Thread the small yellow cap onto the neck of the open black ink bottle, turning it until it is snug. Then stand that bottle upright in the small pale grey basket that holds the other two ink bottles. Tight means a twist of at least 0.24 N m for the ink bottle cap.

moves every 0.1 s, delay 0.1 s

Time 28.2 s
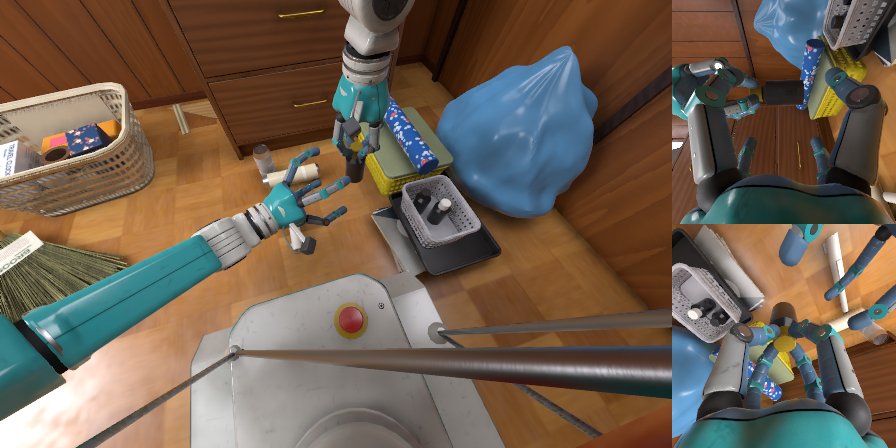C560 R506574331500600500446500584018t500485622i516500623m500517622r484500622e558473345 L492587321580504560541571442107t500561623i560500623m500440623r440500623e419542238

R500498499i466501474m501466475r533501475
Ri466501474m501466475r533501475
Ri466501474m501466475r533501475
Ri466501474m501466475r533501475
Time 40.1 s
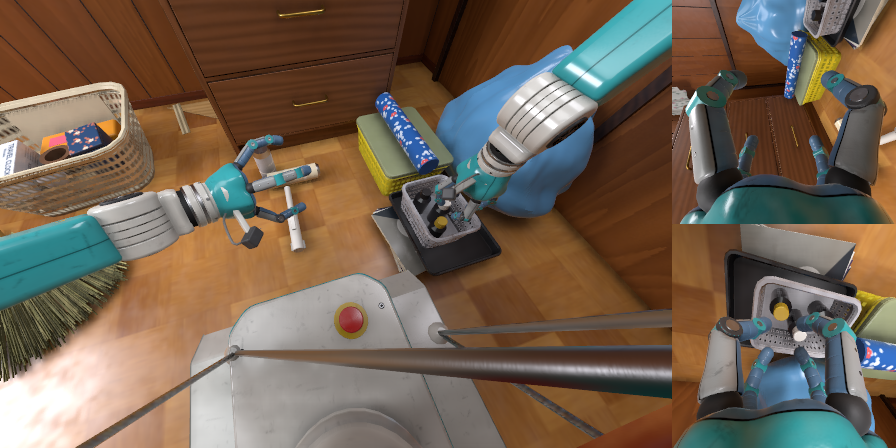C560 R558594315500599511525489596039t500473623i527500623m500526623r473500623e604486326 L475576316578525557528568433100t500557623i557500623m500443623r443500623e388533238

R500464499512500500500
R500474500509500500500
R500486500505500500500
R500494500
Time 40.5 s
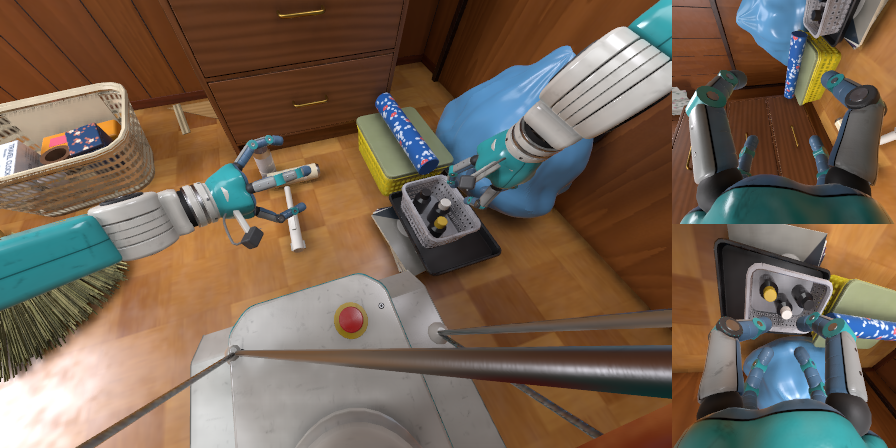C560 R558583316500597524525476594039t500473623i527500623m500526623r473500623e609483323 L475576316578525557528568433100t500557623i557500623m500443623r443500623e388533238

hold
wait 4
R500500499
hold
hold
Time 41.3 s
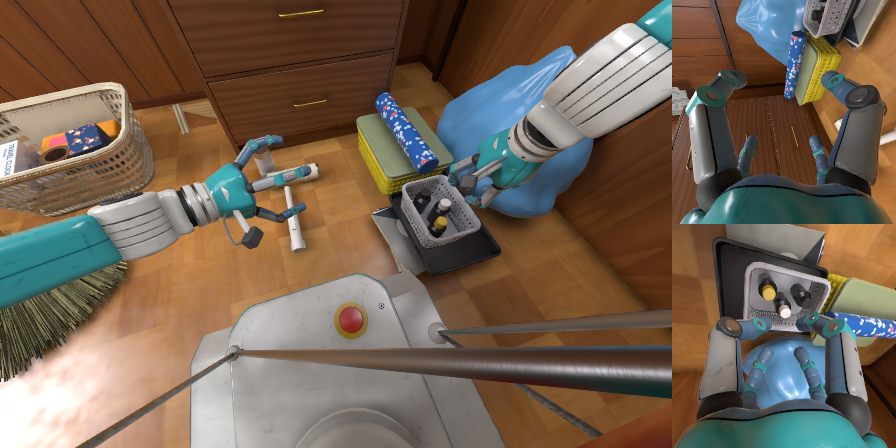C560 R558583316500597524525476594039t500473623i527500623m500526623r473500623e609483323 L475576316578525557528568433100t500557623i557500623m500443623r443500623e388533239

hold
hold
hold
hold
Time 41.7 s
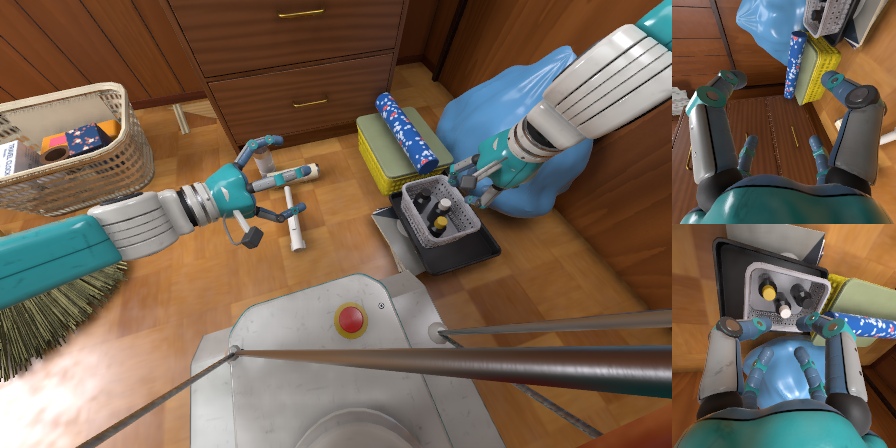C560 R558583316500597524525476594039t500473623i527500623m500526623r473500623e609483323 L475576316578525557528568433100t500557623i557500623m500443623r443500623e388533239

hold
hold
hold
hold
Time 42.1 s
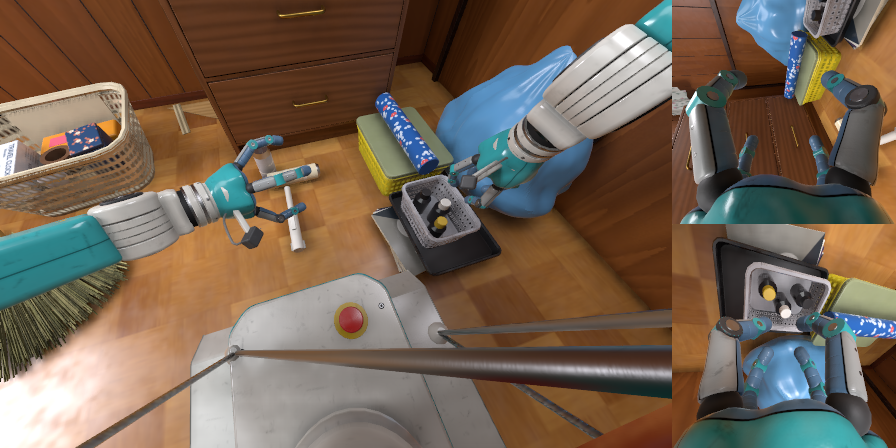C560 R558583316500597524525476594039t500473623i527500623m500526623r473500623e609483323 L475576316578525557528568433100t500557623i557500623m500443623r443500623e388533238

done
